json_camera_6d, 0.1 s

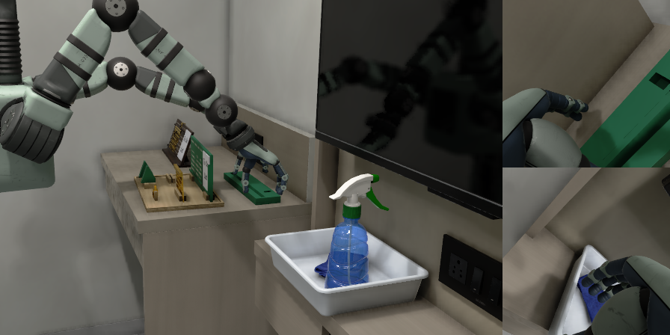R 25 47 1306, -4 96 26, 99 0 12, 61, tips 13 3 105, 17 76 105, 3 76 105, -11 76 102. L -2 8 1733, -3 97 24, -93 6 -35, 81, tips 13 9 104, 20 -88 105, 5 -87 106, -8 -33 53. Base. Camera 507, 2 -97 -25
{"right": {"position": [0.025, 0.047, 1.306], "rotation": [-0.112, -0.263, 0.958, 0.993, 0.005, 0.118], "gripper": 0.061, "thumb": [0.013, 0.003, 0.105], "index": [0.017, 0.076, 0.105], "middle": [0.003, 0.076, 0.105], "ring": [-0.011, 0.076, 0.102]}, "left": {"position": [-0.002, 0.008, 1.733], "rotation": [0.357, 0.237, -0.903, -0.934, 0.062, -0.353], "gripper": 0.081, "thumb": [0.013, 0.009, 0.104], "index": [0.020, -0.088, 0.105], "middle": [0.005, -0.087, 0.106], "ring": [-0.008, -0.033, 0.053]}, "base": [0.000, 0.000, 0.000]}

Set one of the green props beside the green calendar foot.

{"right": {"position": [0.025, 0.047, 1.306], "rotation": [-0.112, -0.261, 0.959, 0.993, 0.005, 0.117], "gripper": 0.061, "thumb": [0.013, 0.003, 0.104], "index": [0.018, 0.077, 0.105], "middle": [0.003, 0.076, 0.105], "ring": [-0.011, 0.076, 0.102]}, "left": {"position": [-0.003, 0.008, 1.734], "rotation": [0.358, 0.237, -0.903, -0.933, 0.062, -0.353], "gripper": 0.081, "thumb": [0.013, 0.009, 0.104], "index": [0.019, -0.088, 0.105], "middle": [0.006, -0.088, 0.105], "ring": [-0.008, -0.034, 0.055]}, "base": [0.000, 0.000, 0.000]}
